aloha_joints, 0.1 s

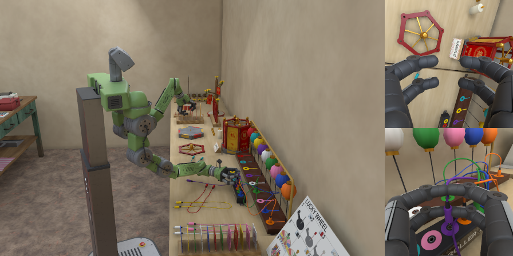R joints -17 -2 41 38 58 89 -8, 616 -285 90, 55 -83 3, -83 -55 -6, 0, tips 18 -6 130, 18 4 130, -18 9 128, -18 -12 130. L joints 17 5 75 61 126 140 -75, 596 357 298, 49 16 -86, 87 -11 48, 28, tips 18 22 131, 18 -22 131, -18 -22 131, -18 22 131. Torso joints 641. Base. Camera -333 -1738 1019, 39 85 -34, 91 -42 0
[0.297, 0.080, 1.306, 1.061, 2.191, 2.447, -1.315, 0.22, 0.018, 0.022, 0.131, 0.018, -0.022, 0.131, -0.018, -0.022, 0.131, -0.018, 0.022, 0.131, -0.298, -0.040, 0.708, 0.671, 1.020, 1.547, -0.144, 0.00, 0.018, -0.006, 0.130, 0.018, 0.004, 0.130, -0.018, 0.009, 0.128, -0.018, -0.012, 0.130, 0.641, 0.000, 0.000, 0.000]

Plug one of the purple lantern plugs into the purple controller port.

[0.297, 0.081, 1.305, 1.060, 2.192, 2.446, -1.314, 0.23, 0.018, 0.022, 0.131, 0.018, -0.022, 0.131, -0.018, -0.022, 0.131, -0.018, 0.022, 0.131, -0.297, -0.034, 0.699, 0.665, 1.018, 1.546, -0.136, 0.00, 0.019, 0.016, 0.111, 0.018, -0.028, 0.099, -0.018, -0.021, 0.102, -0.018, 0.021, 0.101, 0.641, 0.000, 0.000, 0.000]
